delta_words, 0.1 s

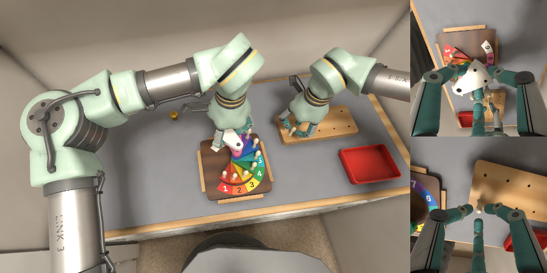R 246 586 308, 0 100 0, 99 0 -17, 24, tips 0 -20 146, 17 10 147, -17 10 147. L 29 495 250, -1 100 0, -54 -1 84, 40, tips 0 26 146, 26 -15 146, -24 -15 146. Base. Camera 683, -5 90 43, 100 5 0

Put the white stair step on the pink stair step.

R right 1 down 6 tipaway 0 open 1t500501500i500500500m500500500 L down 7 close 15t501490496i482509492m516506493 B500500500
